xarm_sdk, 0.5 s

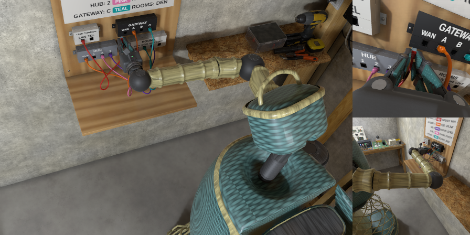R 883 71 1101, 99 -10 -12, -10 -99 0, 12. Base. Camera -175 522 2260, 45 -35 -82, -46 -88 12
arm.set_servo_cartesian([882.8, 71.0, 1101.1, 179.9, -83.1, -5.9])
arm.set_gripper_position(90)
base.move(0.0, 0.0, 0.0)

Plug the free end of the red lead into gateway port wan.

arm.set_servo_cartesian([862.9, 72.8, 1098.5, 182.2, -84.7, -8.1])
arm.set_gripper_position(0)
